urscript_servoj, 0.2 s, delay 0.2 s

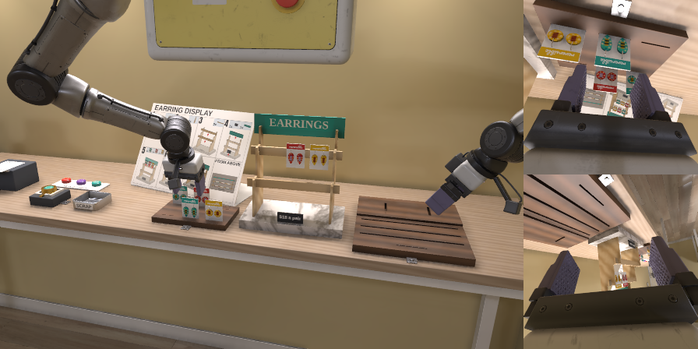R joints 48 84 -113 118 68 -6 -30, 240 -361 155, 26 51 -82, -89 45 0, 94. L joints 23 56 -77 114 16 -60 73, 332 272 88, 33 -1 -94, 3 100 0, 59. Torso joints 696. Base. Camera -703 -172 508, 92 21 -32, 23 -97 0
servoj([0.8365, 1.4735, -1.9761, 2.0669, 1.1795, -0.0993, -0.5245]) # right
rq_move(0) # right
servoj([0.3949, 0.9834, -1.3415, 1.9981, 0.2873, -1.0423, 1.2708]) # left
rq_move(94) # left
set_torso([0.696])
set_base([0.000, 0.000, 0.0000])

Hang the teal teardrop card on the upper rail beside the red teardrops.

servoj([0.8357, 1.4731, -1.9759, 2.0667, 1.1786, -0.0989, -0.5239]) # right
servoj([0.3905, 0.9794, -1.3427, 1.9820, 0.2885, -1.0340, 1.2660]) # left
